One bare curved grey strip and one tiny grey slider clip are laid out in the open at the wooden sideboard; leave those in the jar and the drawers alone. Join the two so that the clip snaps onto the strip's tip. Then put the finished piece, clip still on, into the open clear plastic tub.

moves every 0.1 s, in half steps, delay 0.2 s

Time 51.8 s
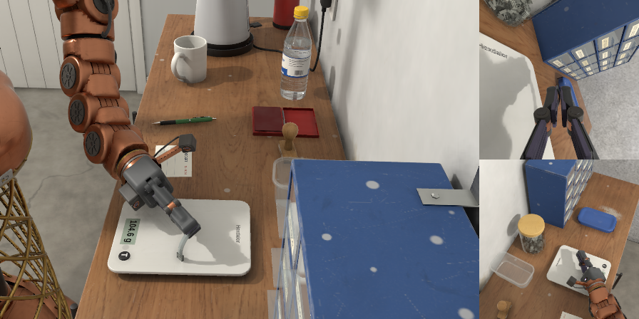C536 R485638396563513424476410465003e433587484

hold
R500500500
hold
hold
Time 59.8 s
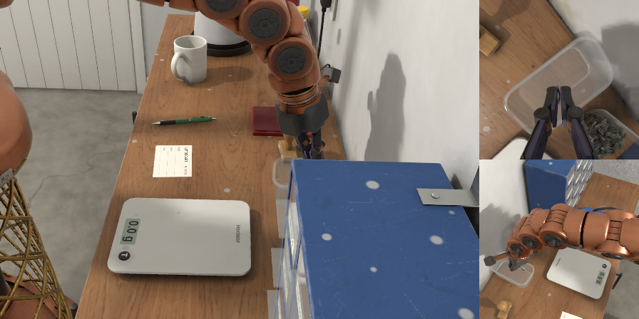C536 R536635433526596505578482440003e463550428

R501542498507490512500e530542481
R500540500e516526499
R499528502
R499520502
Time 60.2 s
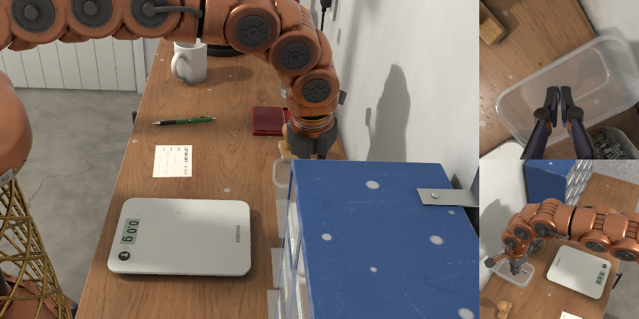C536 R537643433512598513585496447003e473560419

R500510500
R500504500
hold
hold
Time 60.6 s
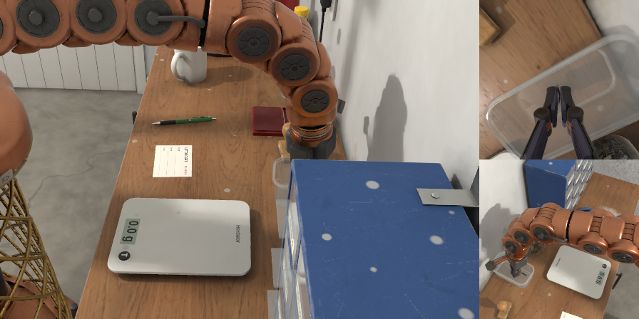C536 R537648433512598513585496447003e474563420

R498500499500500500510
R498500499500500500508
R500500500
hold
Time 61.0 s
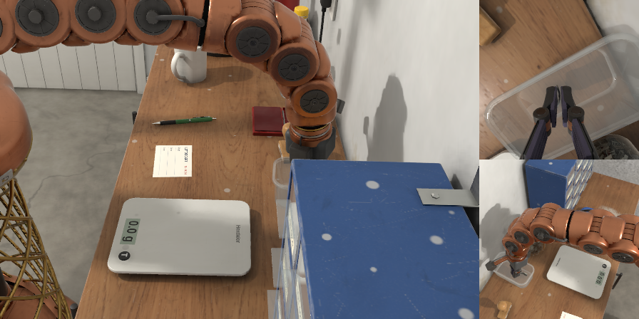C536 R536648433512598513585496447008e474563420

R500498500
R498488499
R498474499
R497458498
